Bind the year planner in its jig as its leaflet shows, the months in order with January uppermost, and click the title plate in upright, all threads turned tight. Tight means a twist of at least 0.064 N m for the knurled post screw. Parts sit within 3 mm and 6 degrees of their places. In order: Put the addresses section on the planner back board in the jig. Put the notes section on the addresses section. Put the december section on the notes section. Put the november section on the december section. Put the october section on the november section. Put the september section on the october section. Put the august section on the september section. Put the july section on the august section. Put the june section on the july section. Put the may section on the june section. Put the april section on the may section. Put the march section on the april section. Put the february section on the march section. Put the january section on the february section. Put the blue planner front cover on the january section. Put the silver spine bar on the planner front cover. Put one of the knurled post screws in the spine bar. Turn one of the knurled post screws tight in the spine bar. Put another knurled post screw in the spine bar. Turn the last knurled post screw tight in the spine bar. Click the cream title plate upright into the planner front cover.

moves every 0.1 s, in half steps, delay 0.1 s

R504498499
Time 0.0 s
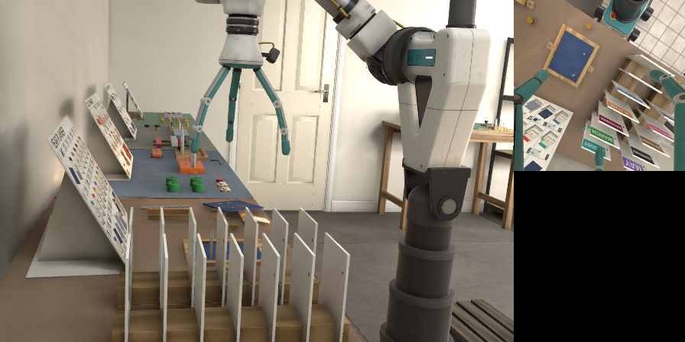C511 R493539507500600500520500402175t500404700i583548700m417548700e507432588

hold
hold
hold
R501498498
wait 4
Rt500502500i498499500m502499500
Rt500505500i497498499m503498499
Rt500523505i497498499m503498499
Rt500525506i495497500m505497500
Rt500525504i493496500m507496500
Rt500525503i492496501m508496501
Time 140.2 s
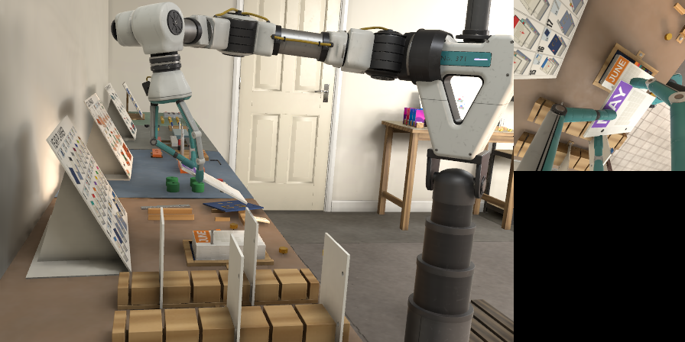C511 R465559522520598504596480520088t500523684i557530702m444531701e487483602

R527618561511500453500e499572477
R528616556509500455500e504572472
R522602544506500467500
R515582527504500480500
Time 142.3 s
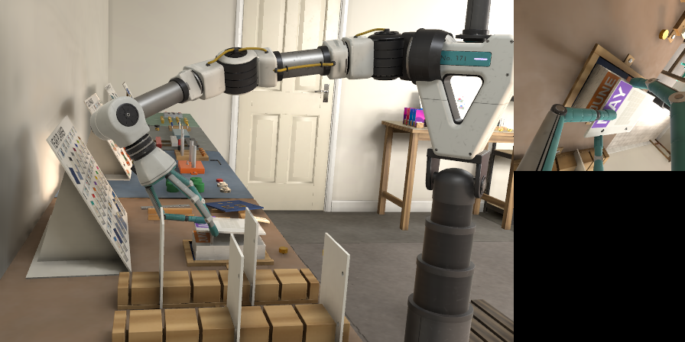C511 R473591534555582513580443517089t500524684i557529702m444531701e489506591

hold
R506498500
R507498502
hold
R505500503
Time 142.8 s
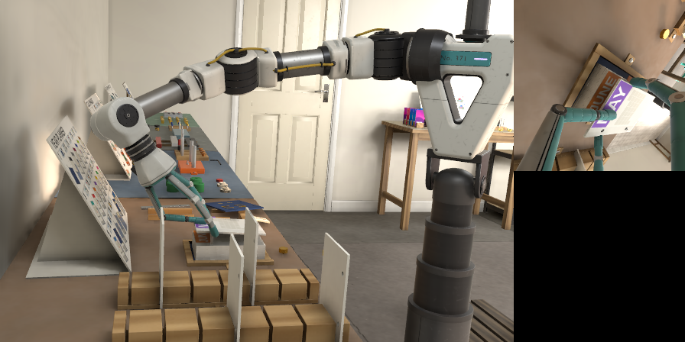C511 R473592534555582513580443517088t500524684i557529702m444530701e489506591

R503502503
hold
hold
hold
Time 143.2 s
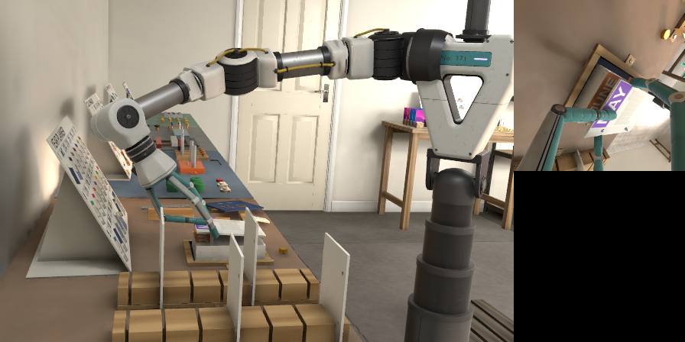C511 R473592534555582513580443517088t500524684i557529702m444530701e489506591

hold
R504502501
R504510501
R504516501
R504516501
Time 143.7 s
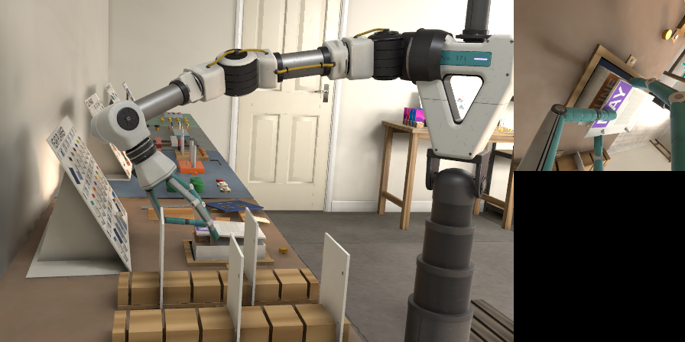C511 R473594534555582513580443517088t500524684i557529702m444530701e489507591

R504516501
R504516501
hold
hold
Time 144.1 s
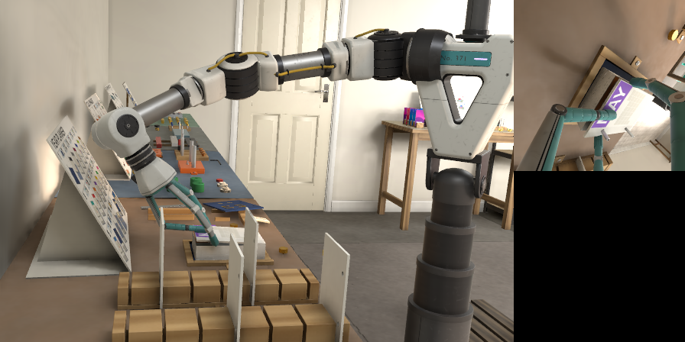C511 R473597534555582513580443517088t500524684i557529702m444530701e490508590

hold
hold
Ri509505499m491505499
Ri511506498m489506498
hold
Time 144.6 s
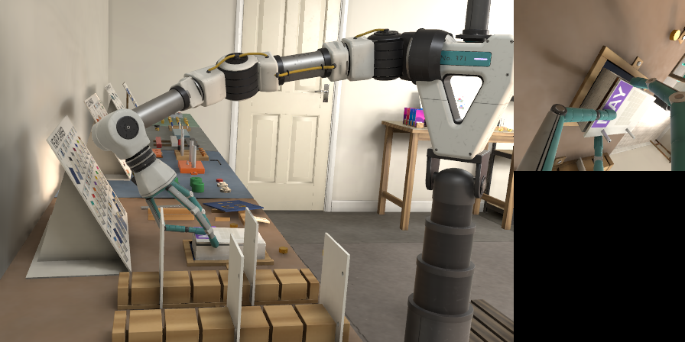C511 R473598534555582513580443517093t500523684i560531702m441532701e490509590

Ri508505499m494504499
Ri504504500m497503500
Ri503505500m497503500
Ri502504500m497503500
Rm497503500
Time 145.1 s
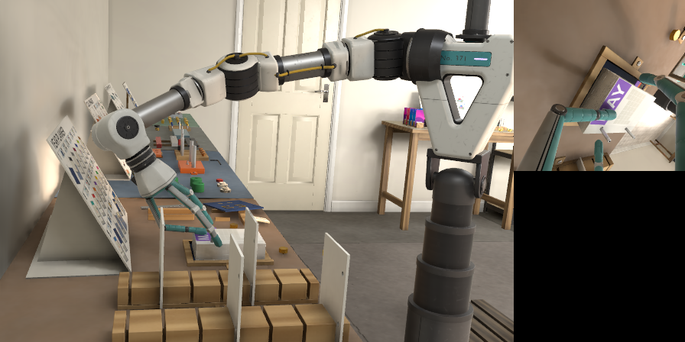C511 R473597534555582513580443517110t500523684i571539700m431539700e490509590

hold
Ri500501499
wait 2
R508454500499500504500
R513414496499500509500
R528386487496500522500
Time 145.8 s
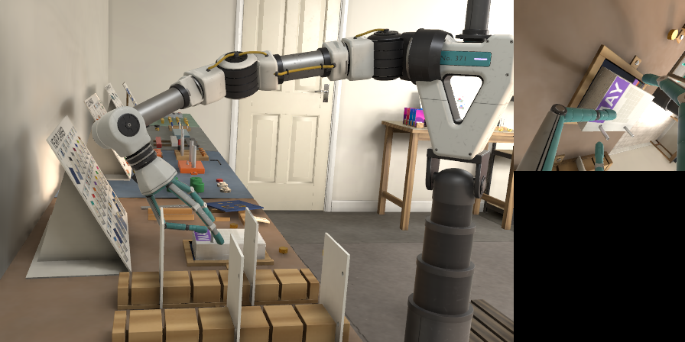C511 R473594534555583513581444517113t500523684i572541699m428541700e489508590

R542388479494500533500
R554400471490500543500
R558412470489500545500
R560418469489500545500
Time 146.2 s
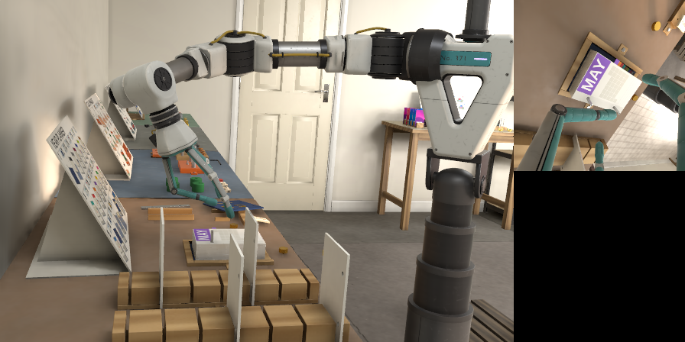C511 R478578530537592510590462519113t500523684i572542699m428541700e487495603

R560422469489500545500
R561424469489500545500
R563428466489500545500
R565432461489500545500e505450488
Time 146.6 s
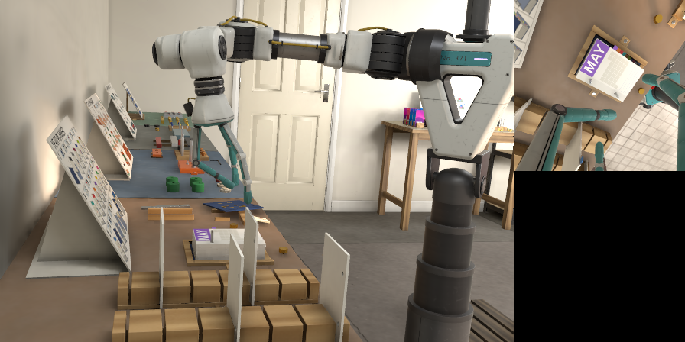C511 R486566525511599503597488521113t500523684i572542699m428541700e487487610

R569438452491500545500
R570446443491500547500
R574456433491500547500
R577468418489500547500
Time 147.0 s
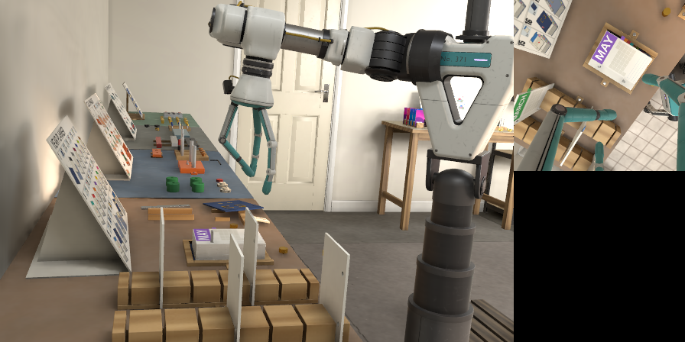C511 R495556516484599498597516521113t500523684i572542699m428541700e487478605

R581480404489500547500
R584488393489500547500
R589494387489498547500e558468334
R589498387489498547500e577470328
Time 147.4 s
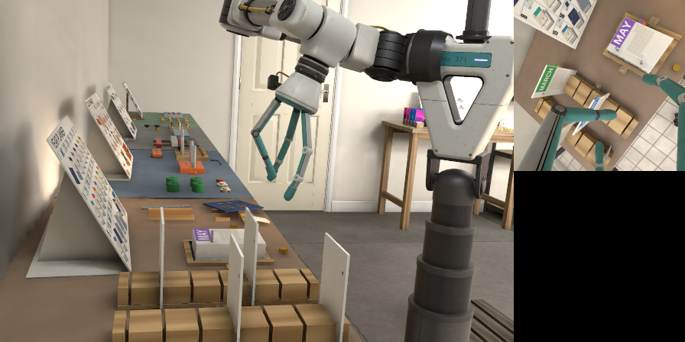C511 R506553499458591493589542519113t500523684i572542699m428541700e492471584

R589498387489500547500
R588500385487500548500
R590502384487500546500
R590504384487498548500
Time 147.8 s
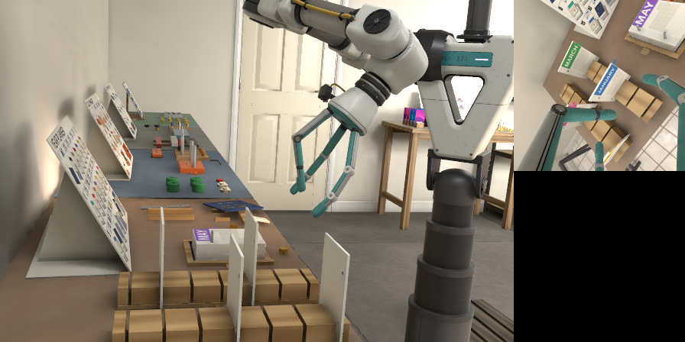C511 R518552480436576488574565516113t500523684i572542699m428541700e506467554

R591504386489498547500
R589506387489498547500
R584506393489498545500
R563504424491498532500
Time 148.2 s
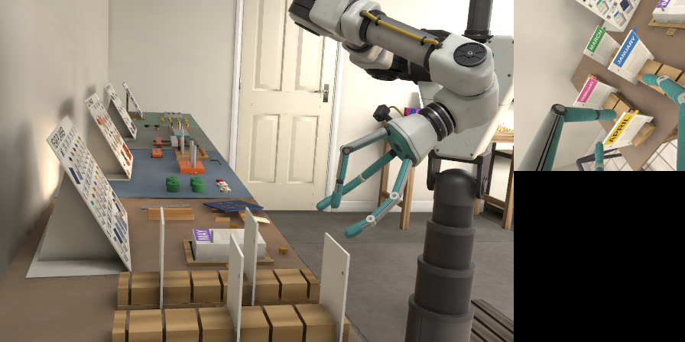C511 R531552460418555484554583512113t500523684i572542699m428541700e530471529

R536500460
hold
hold
hold
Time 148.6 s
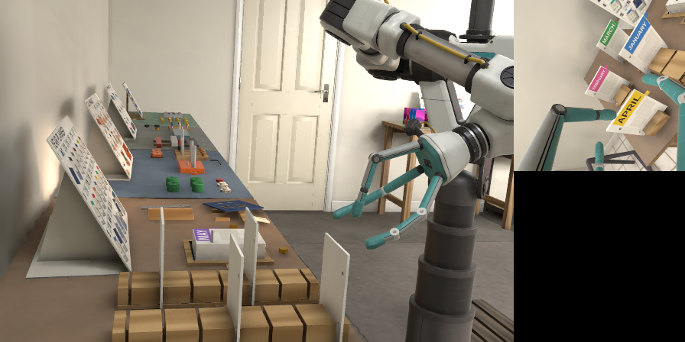C511 R537551452413546482545589510113t500523684i572542699m428541700e544475521

hold
hold
R498526501
R494554500
R491576499
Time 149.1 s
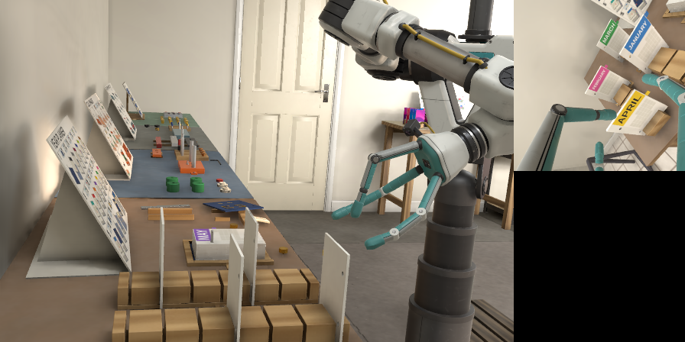C511 R537552452413546482545589509113t500523684i572542699m428541700e544476520

R489578497e508546491
R482564497e503538495
R478544496
R480524498
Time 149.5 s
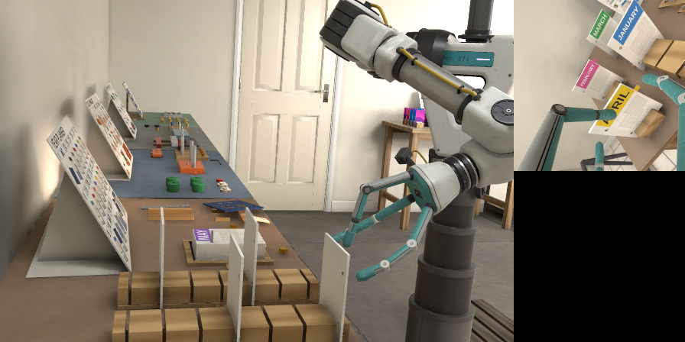C511 R534565452413545482544589510113t500523684i572542699m428541700e545483519

R489508497
hold
hold
hold
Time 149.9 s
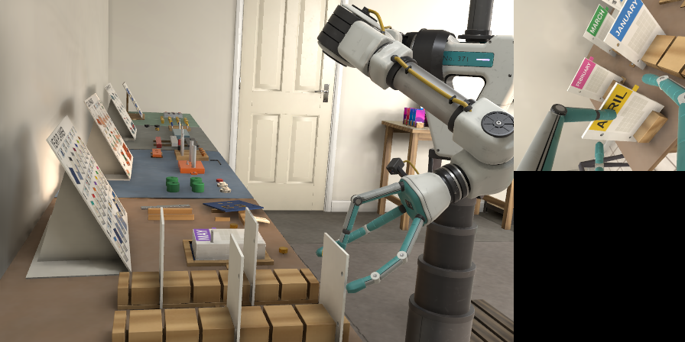C511 R531568451413546482545589510113t500523684i572542699m428541700e544485519

hold
Ri494497501m505497501
Ri489494502m511494502
Ri489494502m511494502
Ri490494502m511494502
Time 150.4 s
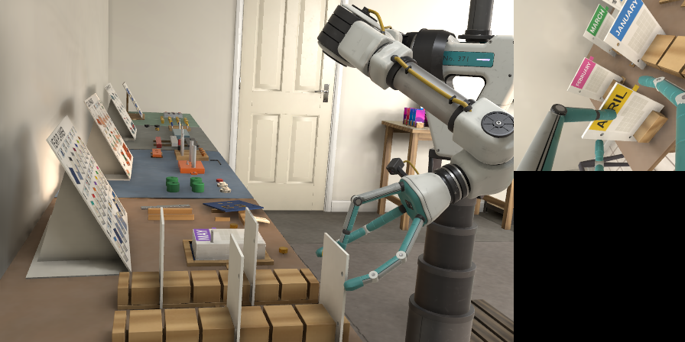C511 R531568451413546482545589510102t500523684i564537701m436537701e544485519

Ri489494501m511494501
hold
Ri490497501
Ri491499501m509498501
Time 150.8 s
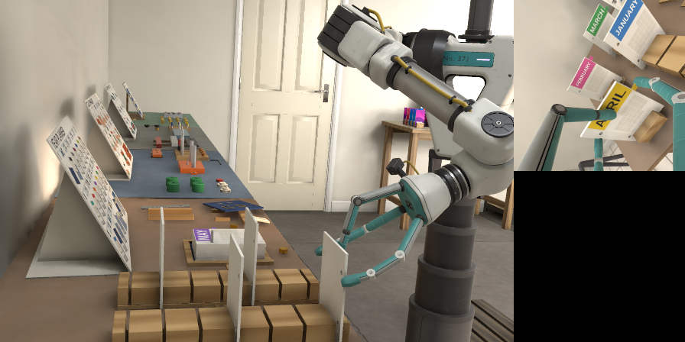C511 R531568451413546482545589510097t500523684i562534701m438534702e544485519

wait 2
R502470501
R502436501
R502394501
R504366501
R502350501e494402523
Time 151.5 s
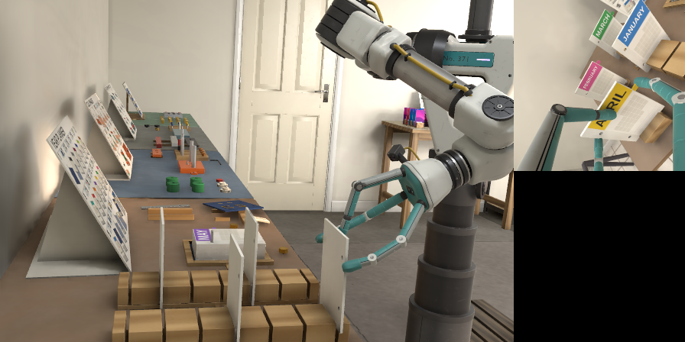C511 R531560451413546482545589510097t500523684i562534701m438534702e543480521

R502344501500502500500e504388528
R495346512501502496500e495386539
R484358530503502489500e478386557
R461404558505500475500e439404580
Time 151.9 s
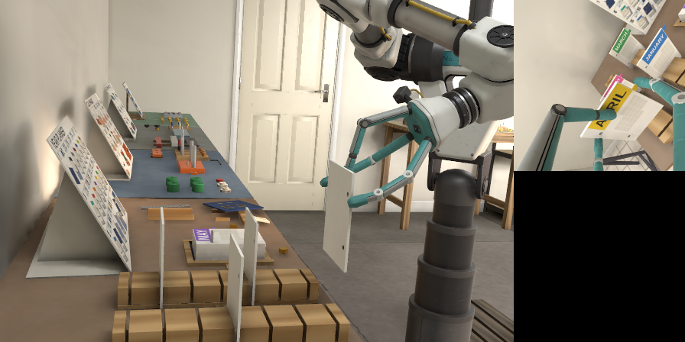C511 R531535452413546482545589509097t500523684i562534701m438534702e542462525

R440452585508500464500e400434602
R427490602510500457500e373468617
R421508610511502453500e364494628
R421516612510502451500e366510637
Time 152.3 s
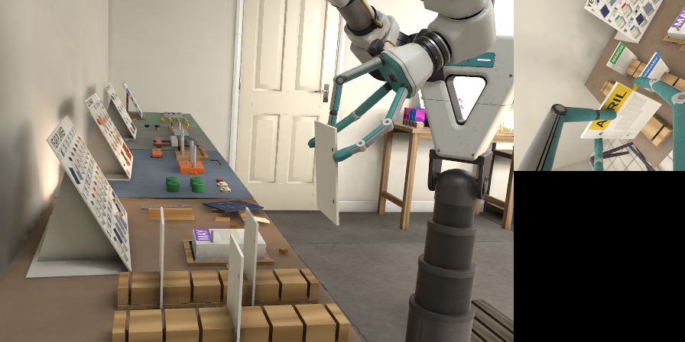C511 R523525463423561484560579513097t500523684i562534701m438534702e528449541

R422518614510502451500
R423520611510500451500
R423520611510500451500
R425522611510500451500
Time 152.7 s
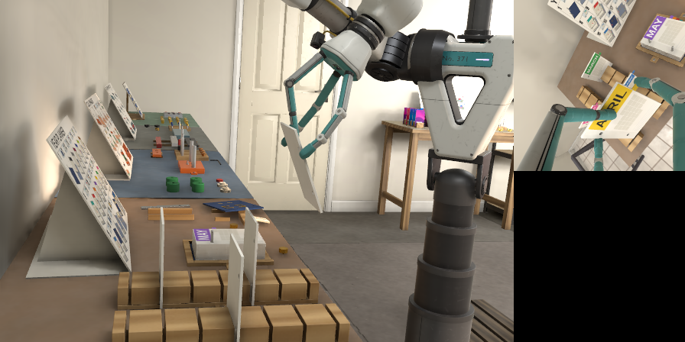C511 R511529483443581488579559516097t500523684i562534701m438534702e506451565

R425524611511502453500
R425528609511500453500
R426532606511500453500
R428542600510500451500
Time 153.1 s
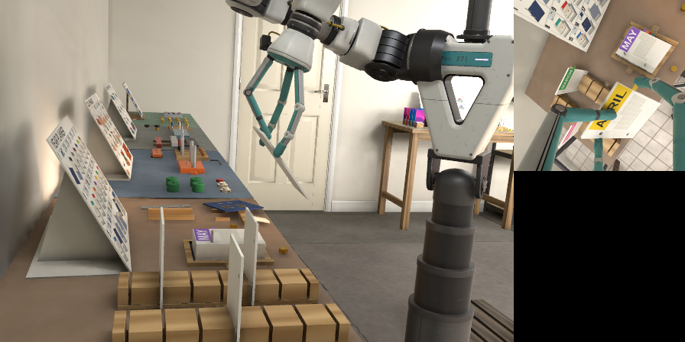C511 R499535501467594493592534519097t500523684i562534701m438534702e493461590

R430554591510500451500
R432572579512500450500
R436586570513500452500
R439600561511502453500
